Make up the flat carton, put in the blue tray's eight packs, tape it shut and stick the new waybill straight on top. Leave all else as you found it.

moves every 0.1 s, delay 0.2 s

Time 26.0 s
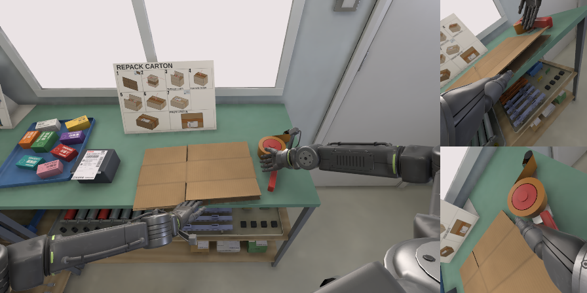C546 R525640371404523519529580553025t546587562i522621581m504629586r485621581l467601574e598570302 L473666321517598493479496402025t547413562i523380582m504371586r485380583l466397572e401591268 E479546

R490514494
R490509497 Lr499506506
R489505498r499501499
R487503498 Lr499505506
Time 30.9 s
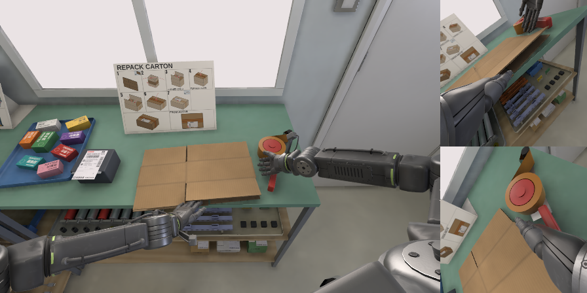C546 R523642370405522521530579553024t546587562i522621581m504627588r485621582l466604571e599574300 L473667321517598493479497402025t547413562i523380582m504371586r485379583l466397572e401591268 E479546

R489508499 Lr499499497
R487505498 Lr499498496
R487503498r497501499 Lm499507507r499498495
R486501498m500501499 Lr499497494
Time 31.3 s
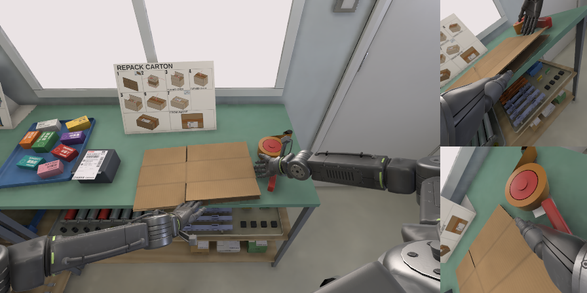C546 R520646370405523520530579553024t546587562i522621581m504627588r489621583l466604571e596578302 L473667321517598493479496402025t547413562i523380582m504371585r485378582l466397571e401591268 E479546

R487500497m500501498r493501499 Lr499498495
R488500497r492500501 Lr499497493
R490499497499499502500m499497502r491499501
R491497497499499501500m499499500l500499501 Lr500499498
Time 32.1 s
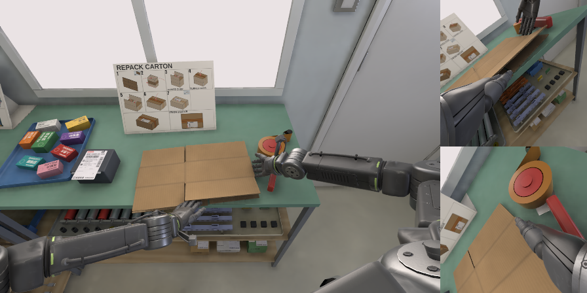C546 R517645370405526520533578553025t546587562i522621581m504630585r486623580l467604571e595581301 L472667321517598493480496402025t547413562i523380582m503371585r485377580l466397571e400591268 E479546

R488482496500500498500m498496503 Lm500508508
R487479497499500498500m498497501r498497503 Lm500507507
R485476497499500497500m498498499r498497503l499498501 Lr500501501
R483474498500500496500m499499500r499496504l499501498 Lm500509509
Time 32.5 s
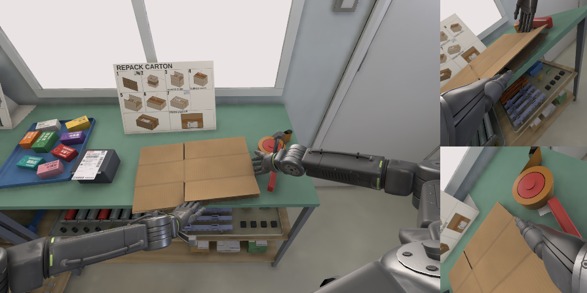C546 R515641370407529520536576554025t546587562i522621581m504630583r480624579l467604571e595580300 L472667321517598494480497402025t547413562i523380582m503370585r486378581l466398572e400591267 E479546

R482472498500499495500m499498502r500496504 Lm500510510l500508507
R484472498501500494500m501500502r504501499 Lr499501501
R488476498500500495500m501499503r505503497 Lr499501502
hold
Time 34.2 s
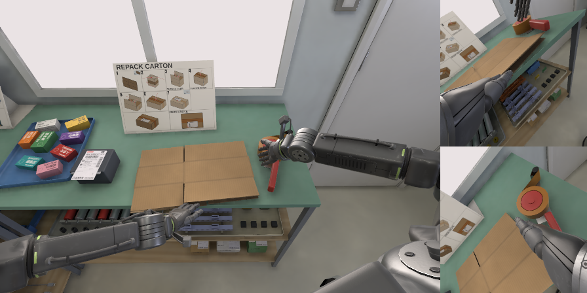C547 R519629369409535520540574554025t546587562i522621581m503629586r485622581l467602573e601572297 L470661315517598488478492403021t547413562i523380582m503379594r484379582l466406580e396587266 E479546

Rr500501498 Lm500492492
Rr500501499
Ll500499499
hold
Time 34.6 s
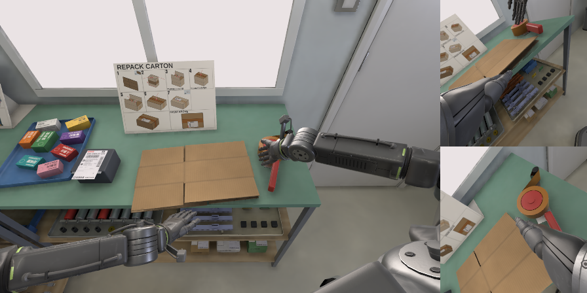C547 R520629369409535520540574554025t546587562i522621581m503629586r485621583l467603573e601572298 L469658307517598487478491403024t547413562i523380582m504372587r485378582l467398572e392586262 E479546

Rr500502497
hold
R500499497
Rr500501498 L500500498
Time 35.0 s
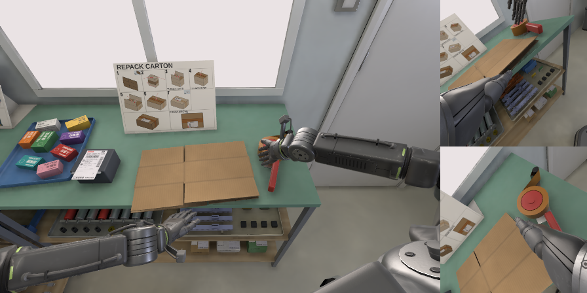C547 R520629369409535520540574554025t546587562i522621581m503629586r485622582l467603572e601572298 L469658307517598487477491403025t547413562i523380582m504371586r485378582l467397571e392586262 E479546

Rr500501499
hold
hold
Rr500502497 L499500499
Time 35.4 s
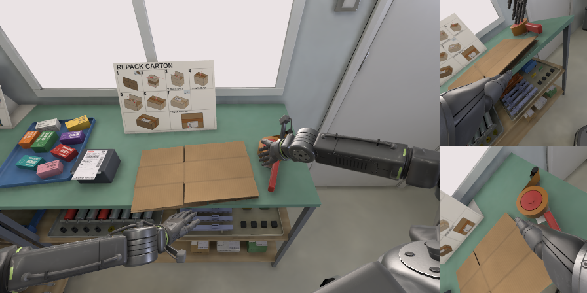C547 R520629369409535520540574554025t546587562i522621581m503629586r486621583l467603572e601572297 L469658307517598487478491403025t547413562i523380582m504371586r485378582l467397571e392586262 E479546

Rl500501498
R495502498503493496500
R488507497508481490500r500501498e491501511
R481511496513470484500r500501499l500501499e486503516
R476514495515463480500e482507518
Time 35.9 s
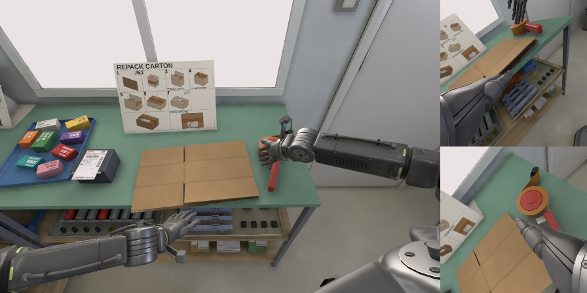C547 R520629369409536519540573555025t546587562i522621581m503629586r486621583l467603572e601572298 L469659307517598487477491403025t547413562i523380582m504371586r485378582l467397571e391586262 E479546

R474514494517460478500l499501498e479509519
R473514493517459477500r499502497l499502498e477509520
R473514493517459477500
R473515493517459477500
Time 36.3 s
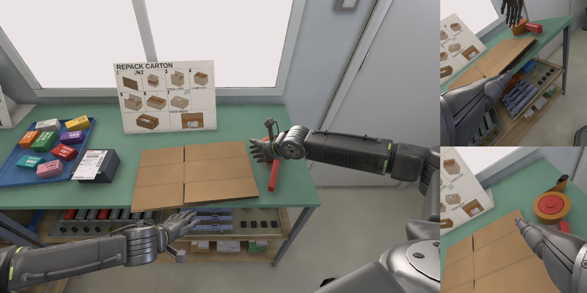C547 R513633367415552494529557577025t546587562i522621581m503629586r486622582l467603572e596573303 L469658307517598487478491403025t547413562i523380582m504371586r485378582l467397571e391586262 E479546

R473515492517459477500r500501498l501500500
R472515492517459478500r500501499l500499501
R472514492518459478500
R471515491517459478500r500502498l500499501
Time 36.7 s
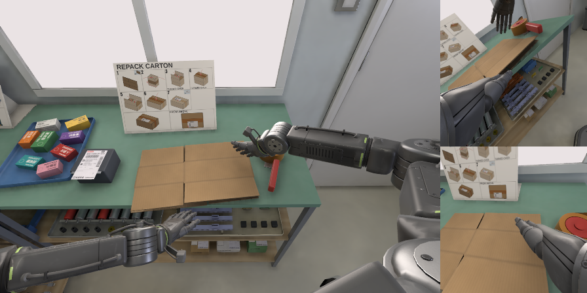C547 R506639364439574472502537593025t546587562i522621581m503629586r485621583l466605570e588576309 L469658307517598487478491403025t547413562i523380582m504371586r485378582l467397571e392586262 E479546

R471515490518459478500r500502497e464502520
R471516490517459477500
R472516489518459477500
R472516489517460477500r500501498
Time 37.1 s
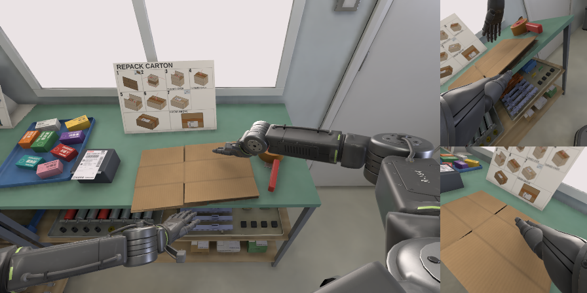C547 R498645362473590467467524591025t546587562i522621581m503629586r485622582l466603571e578578315 L469658307517598487478491403025t547413562i523380582m504371586r485378582l467397571e392586262 E479546

R477513490515466481500r500501499
R485508493510478488500
hold
R498500498r500502497
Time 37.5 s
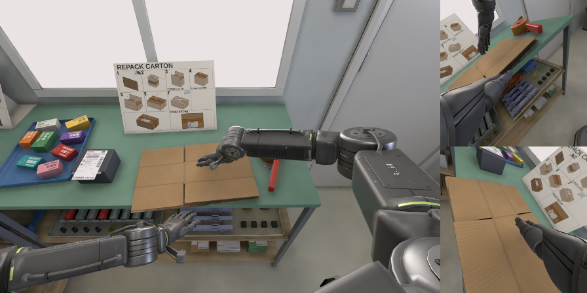C547 R490651360509598480436520574025t546587562i522621581m503629586r485621583l466603572e567579321 L469659307517598487478491403025t547413562i523380582m504371586r485378582l467397571e392586262 E479546

hold
hold
Rr500501498
Rr500501499
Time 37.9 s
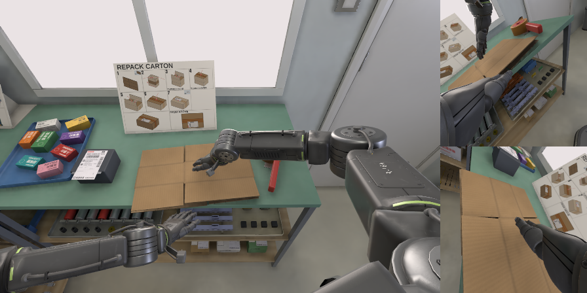C547 R489652359515598486430521568025t546587562i522621581m503629586r485622582l466603572e564579321 L469659307517598487477491403025t547413562i523380582m504371586r485378582l467397571e392586262 E479546

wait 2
Rr500502497
hold
R500499500
Rr500501498
Rr500501499
R500500499 L501500500
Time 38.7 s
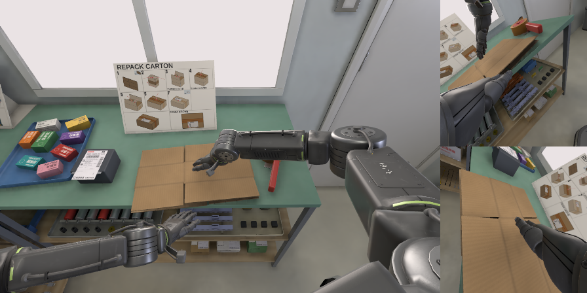C547 R489652359515598486430521568025t546587562i522621581m503629586r486621583l466603572e564579321 L469659307517598487477491403025t547413562i523380582m504371586r485378582l467397571e392586262 E479546

R500505499 L508503503
R500510498r499502497 L516507506500499500500
R500515498 L523510509
R501516499 L525511510
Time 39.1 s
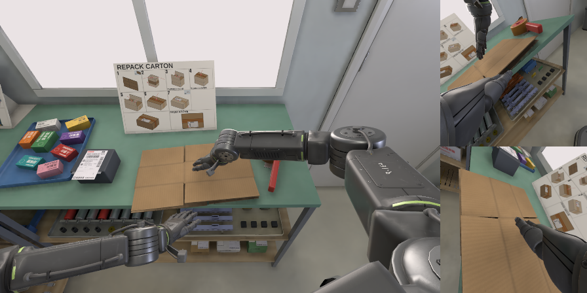C547 R489652359515598486430521568025t546587562i522621581m503629586r485622582l466603572e564579321 L470659308517598487478491403025t547413562i523380582m504371586r485378582l467397571e392586262 E479546

R502517498r500501498 L524510510500499500500
R502516498r500501499 L521508508
R504516495 L514506505
R505516494 L508503502
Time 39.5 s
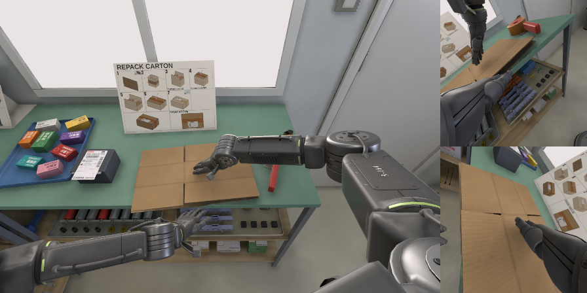C547 R489657359515598486430521568025t546587562i522621581m503629586r485621583l466603572e563582321 L478663311517598486479490403025t547413562i523380582m504371586r485378582l467397571e399590266 E479546

R506515493r500502497
R506515492
R505513493
Ri500499501m501497504r500499500
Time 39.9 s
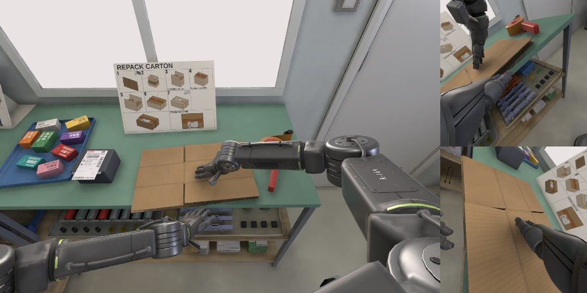C546 R490662358514598487430519569027t546587562i522621581m503632581r485622582l466603572e563584320 L481664312517598487479490403025t547413562i523380582m504371586r485378582l467397571e403592268 E479546

Ri500499502m501494508r500499501
Ri501499502m502493510
Rm502492511r501499501
Ri501497503r501498502
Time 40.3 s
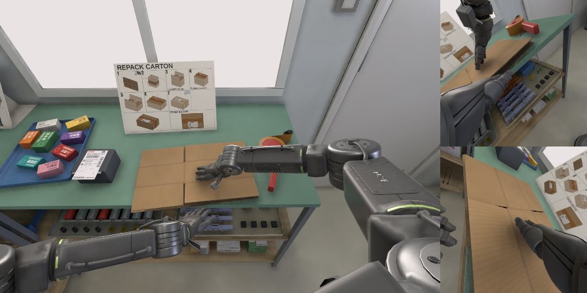C546 R491663358512599489430517569029t546587562i522622579m503635578r485624580l466603572e564585319 L481664312517598487479491403025t547413562i523380582m504371586r485378582l467397571e403592268 E479546

Ri500497504m502491512
R502506497m502490512
Rm501489512r500498501 L500499501
Ri500498502m501489513r500498501
Ri500498502r500499500
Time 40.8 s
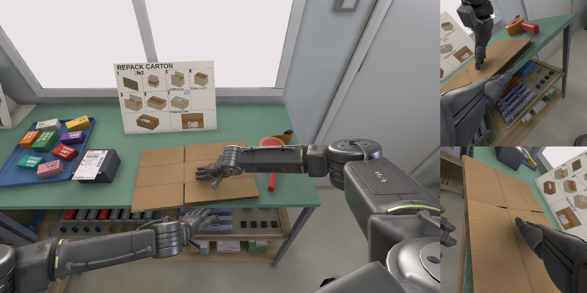C546 R491663358512599489430516569028t546587562i523622580m503634579r485623581l466603572e565585319 L481664312517598487479491403025t547413562i523380582m504371586r485378582l467397571e403592268 E479546

Ri500497502m502488513r500499500
Rm502485515r500500498 L500500500
Ri500499501m502485515r500500498
Rm502486514r500501496
Rm502486514r500502496 L500500502
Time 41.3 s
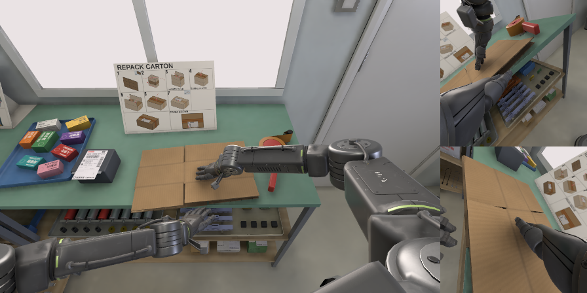C546 R491663358511599489429516569027t546587562i522620582m503633580r485622581l466603572e565585319 L481664313517598487479491403025t547413562i523380582m504371586r485378582l467397571e403592268 E479546

Rr500502495 L500500507e502496505
Ri501499500m502485515r500499500 L499499511e503495507
Ri501499500m502484516r500498503e492498504 L498499514e504494508
Ri501500499r500499502 L498497512e503495506
